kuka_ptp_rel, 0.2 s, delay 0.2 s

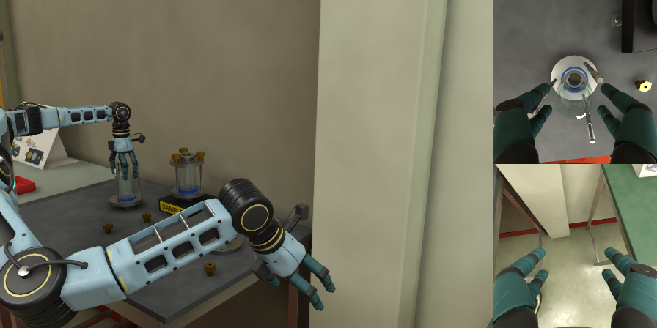R joints 29 62 -7 83 -107 75 -110, 575 -476 187, 56 17 -81, 30 -95 0, 84, tips 19 -50 131, 19 50 131, -19 50 131, -19 -50 131. L joints 62 76 -60 71 -97 90 -81, 459 558 128, 0 0 -100, 26 -97 0, 71, tips 19 44 131, 19 -43 131, -19 -43 131, -19 43 131. Torso joints 741. Base. Camera 174 -1127 617, 40 88 -27, 91 -41 0

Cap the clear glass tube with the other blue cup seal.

R: PTP_REL {A1 -0.01, A2 0.06, A3 -0.03, A4 -0.01, A5 0.08, A6 -0.04, A7 -0.01}
R: GRIP(84.2)
L: PTP_REL {A1 0.24, A2 1.12, A3 2.05, A4 6.75, A5 5.50, A6 1.56, A7 0.25}
L: GRIP(78.5)
